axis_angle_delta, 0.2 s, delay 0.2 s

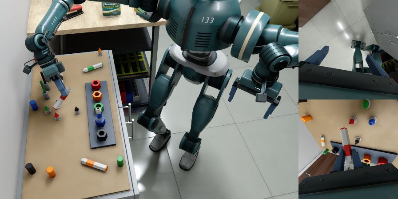R 524 -313 137, 11 52 -84, -55 -68 -49, 22. L 298 320 276, 0 0 -100, 0 -100 0, 110. Base. Camera 938 322 939, -55 -33 -77, -55 83 4

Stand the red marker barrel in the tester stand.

right position: -12.4 0.2 1.8; rotation: 0.43 0.82 -0.39 42.3; gripper: 0.0
left position: 0.0 0.0 0.0; rotation: 0.70 -0.64 -0.30 0.1
base: 0.0 0.0 0.0
